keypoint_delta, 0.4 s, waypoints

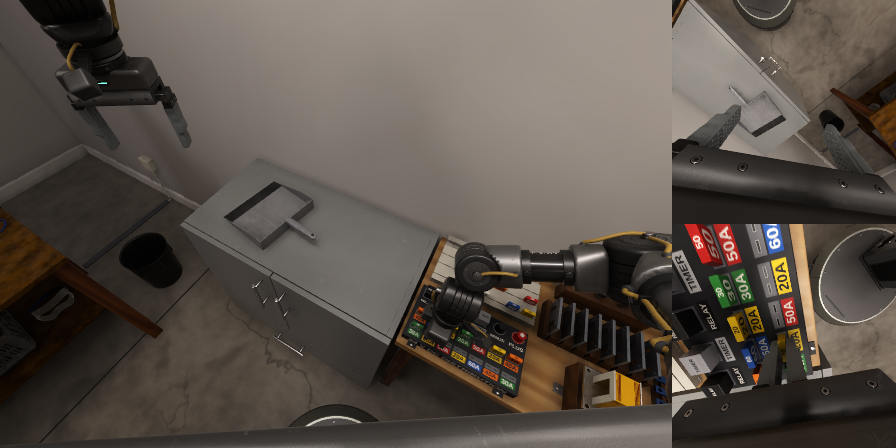R 247 761 241, 0 100 0, -51 0 -86, 8. L -314 297 411, 0 100 0, -100 0 -5, 110. Base. Camera 805, 0 79 62, 100 0 0

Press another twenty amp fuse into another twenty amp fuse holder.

R500498500505500509495500492 L500501500 B500500500
